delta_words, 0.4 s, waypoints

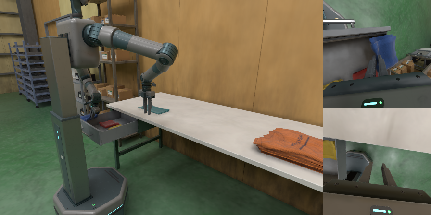R -108 453 1344, 0 100 0, 70 0 -71, 34. L -646 599 1647, -38 84 39, -59 -54 60, 9. Base. Camera 1356, 0 30 96, 100 1 0

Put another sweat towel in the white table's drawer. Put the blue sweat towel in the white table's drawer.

R right 0 tipaway 0 L right 28 down 50 near 28 tipaway 3 tipleft 3 close 4
